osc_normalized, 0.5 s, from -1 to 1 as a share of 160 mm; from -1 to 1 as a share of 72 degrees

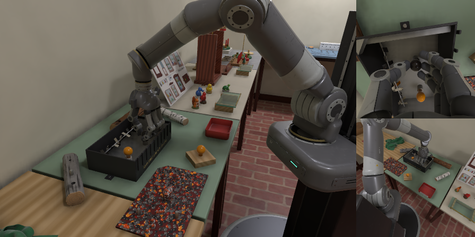R 563 -255 57, 0 -1 -100, -74 67 0, 25, tips 0 -25 176, 30 17 178, 0 24 176, -30 17 178. Base. Camera 618 626 528, -18 -89 -43, -98 19 2

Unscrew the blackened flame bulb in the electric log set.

[0.003, 0.000, 0.000, 0.002, 0.006, 0.781, 0.86, 0.000, 0.000, 0.000, 0.000, 0.000, 0.000, 0.000, 0.000, 0.000, 0.000, 0.000, 0.000, 0.000, 0.000, 0.000]
